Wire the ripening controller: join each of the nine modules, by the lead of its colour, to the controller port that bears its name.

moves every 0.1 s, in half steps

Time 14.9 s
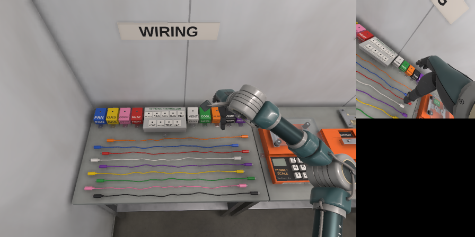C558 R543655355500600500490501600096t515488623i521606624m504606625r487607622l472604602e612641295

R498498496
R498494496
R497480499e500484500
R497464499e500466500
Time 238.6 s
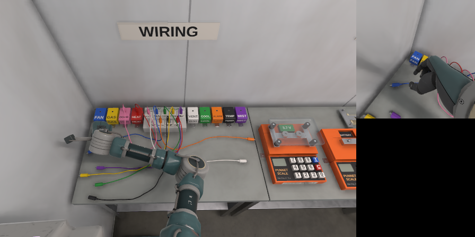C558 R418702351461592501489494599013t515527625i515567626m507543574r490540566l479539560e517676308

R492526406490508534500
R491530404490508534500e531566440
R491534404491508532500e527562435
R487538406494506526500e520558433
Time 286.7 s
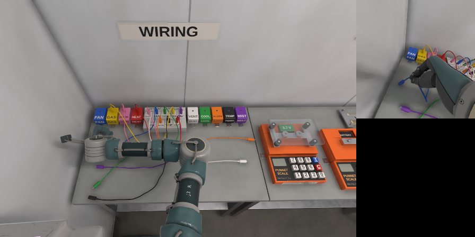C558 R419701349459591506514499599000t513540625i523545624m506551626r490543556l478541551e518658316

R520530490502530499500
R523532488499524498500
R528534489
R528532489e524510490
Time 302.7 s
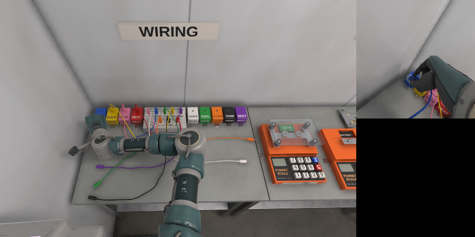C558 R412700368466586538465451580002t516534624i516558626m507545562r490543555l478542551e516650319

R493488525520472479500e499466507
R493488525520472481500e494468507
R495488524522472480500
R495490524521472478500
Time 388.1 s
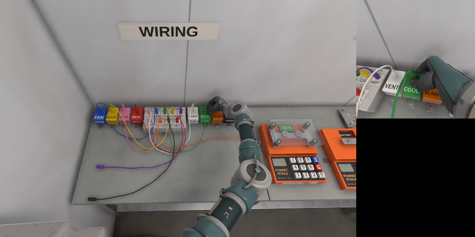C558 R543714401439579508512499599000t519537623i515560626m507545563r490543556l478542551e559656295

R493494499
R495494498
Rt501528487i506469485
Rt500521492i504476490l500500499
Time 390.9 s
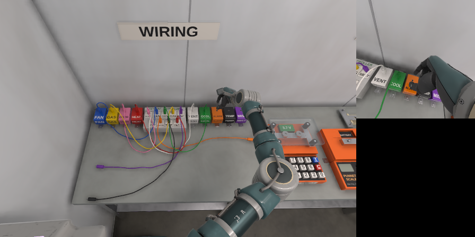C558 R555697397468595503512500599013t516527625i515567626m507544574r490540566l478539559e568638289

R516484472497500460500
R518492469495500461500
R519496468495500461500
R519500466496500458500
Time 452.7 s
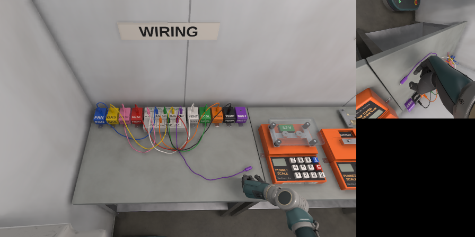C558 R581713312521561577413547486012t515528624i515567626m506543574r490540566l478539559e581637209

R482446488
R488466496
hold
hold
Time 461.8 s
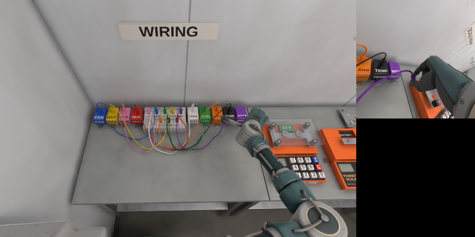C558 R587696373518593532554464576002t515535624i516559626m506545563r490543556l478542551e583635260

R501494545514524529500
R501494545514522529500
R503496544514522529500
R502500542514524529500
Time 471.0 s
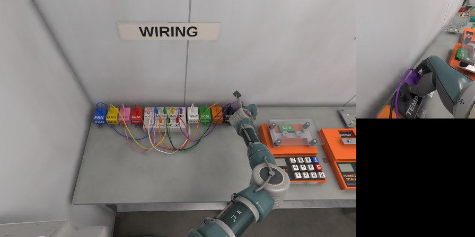C558 R587714401484579559596499527025t516519624i515575626m506544573r490541563l478539558e567648288

Rt499500500r500500502l501499502
Rm500500501r500500502
Rr500499501
R500488489r500499501
R502472478
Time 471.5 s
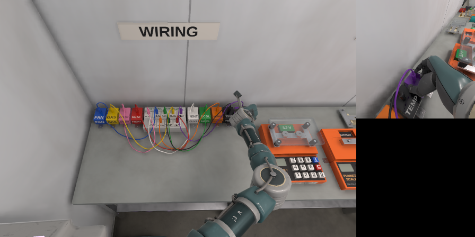C558 R587712400485579559596499527025t515519624i515575625m506543574r490540566l479539559e568647287

R507450465500496500500
R509434453500486500500
R506432446500476500500e544458434
R500446442500466500500
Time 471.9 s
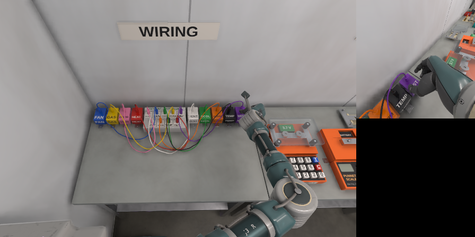C558 R588700390478579557592499538025t515519624i515575625m506543574r490540566l479539559e576641276

R494464438500462500500
R490476433500460500500
R488482429500460500500
R486486424500460500500
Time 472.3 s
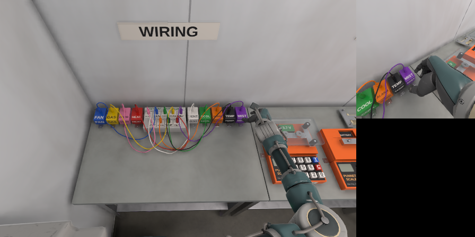C558 R586696378465580549580499560025t515519624i515575625m506543574r490540566l479539559e583636260

R483490421500460500500
R480492420500460500500
R477496418500460500500
R477496418500462500500
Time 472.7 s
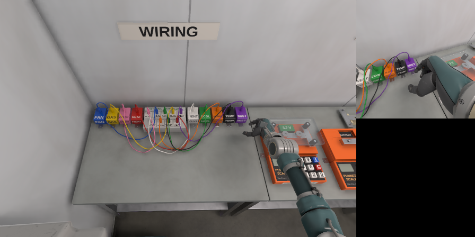C558 R582694359451579536558499582025t515519624i515575625m506543574r490540566l479539559e586634244

R476496419500460500500
R474496420500460500500
R470498422500460500500e501500454
R469498424500460500500
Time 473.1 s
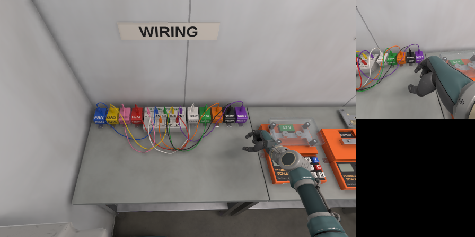C558 R577694342443579521533498594025t515519624i515575625m506543574r490540566l479539559e586632233

R469498430500460500500
R467498440500462500500
R467498451500470500500
R470498465498484501500
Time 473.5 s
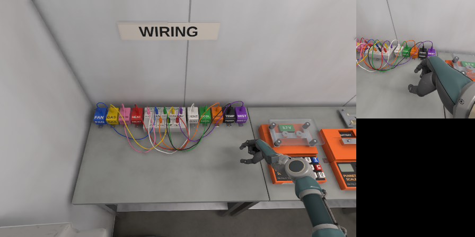C558 R570694330440579508510498599025t515519624i515575625m506543574r490540566l479539559e585632226

R478500479498492501500
R489500489
hold
hold
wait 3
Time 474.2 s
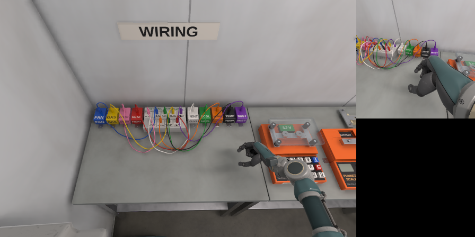C558 R568694329439579506508499600025t515519624i515575625m506543574r490540566l479539559e585632225

R497500499
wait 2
R497498499
hold
Re502504499
hold
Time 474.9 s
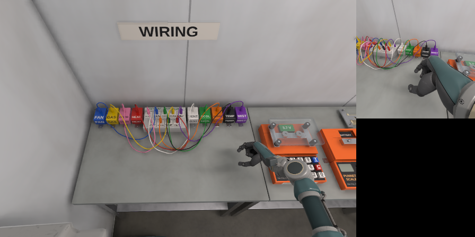C558 R568694329439579506508499600025t515519624i515575625m506543574r490540566l479539559e585632225

hold
hold
hold
hold
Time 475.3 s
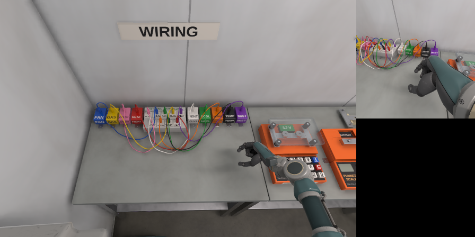C558 R568694329439579506508499600025t515519624i515575625m506543574r490540566l479539559e585633225

hold
hold
hold
hold
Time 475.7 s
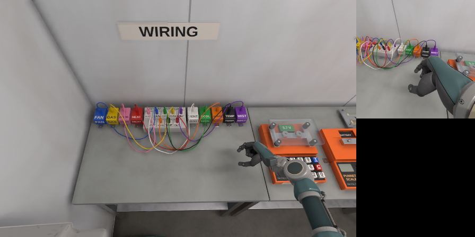C558 R568694329439579506508499600025t515519624i515575625m506543574r490540566l479539559e585633225

done
